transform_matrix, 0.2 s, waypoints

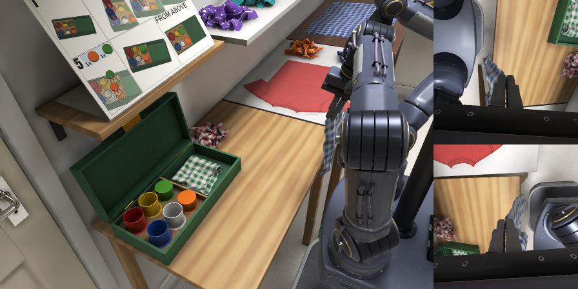R 219 -287 283, 26 0 -97, -97 -1 -26, 2. L 217 -21 283, 26 0 -97, 97 1 26, 2. Base. Camera 93 744 802, 42 -65 -64, -87 -49 -8
right matrix: 0.009 -0.965 0.261 0.219 -1.000 -0.009 0.001 -0.287 0.001 -0.261 -0.965 0.283; gripper: 0.002
left matrix: -0.012 0.965 0.260 0.217 1.000 0.012 0.000 -0.021 -0.003 0.260 -0.966 0.283; gripper: 0.002
base: 0.000 0.000 0.000

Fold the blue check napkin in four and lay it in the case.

right matrix: 0.009 -0.965 0.261 0.216 -1.000 -0.009 0.000 -0.289 0.002 -0.261 -0.965 0.269; gripper: 0.004
left matrix: -0.012 0.965 0.260 0.215 1.000 0.012 0.001 -0.025 -0.002 0.260 -0.965 0.269; gripper: 0.004
